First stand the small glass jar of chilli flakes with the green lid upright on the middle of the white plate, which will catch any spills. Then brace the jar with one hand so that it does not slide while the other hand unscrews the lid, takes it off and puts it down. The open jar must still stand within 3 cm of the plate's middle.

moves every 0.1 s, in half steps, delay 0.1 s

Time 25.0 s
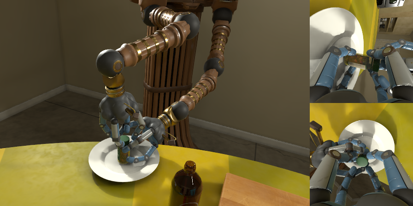C527 R482625423514598511402513516052t500465679i536500679m500536679r464500679e537535496 L483641424425533443524433430057t500535678i537502678m498459678r463499679e589594551

hold
Rt500499500
hold
Rr500501500
Rt500505500i495500500m500495500r505501500 Lt500493497m505509497r511504496
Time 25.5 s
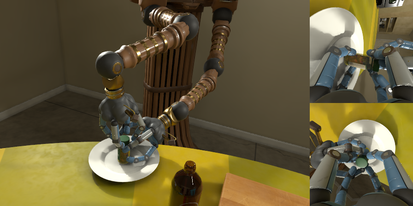C527 R482626423515598511402513516051t500465679i536500679m500536679r464499679e536536496 L483641424425532442524433430057t500536678i537502678m498460678r463499678e589595552

hold
Rt500505500i495500500m500495500r505501500
R500500504t500505500i495500500m500495500r505501500
Rt500505500i495500500m500495500r505501500 Li489497496r511505496
Rt500505500i495500500m500498500r505501500
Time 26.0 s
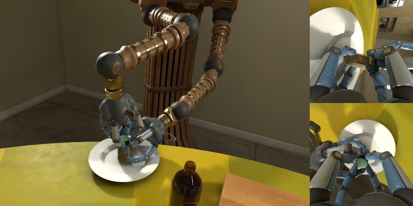C527 R482626423515598511402513516039t500472679i530500679m500530679r471499679e536536496 L482641424425533443524433430057t500536678i537502678m499460678r463499678e589594551

Rt500501500i494500500m500500499r500501500
Rt500505497i493500496m499491496r508501496
Rt500515492i479500488m499477488r522501488
Rt500523486i468500479m500465479r534501479
Rt500519490i472500484m500471484r528501484 Li489496496m505508498r511506496
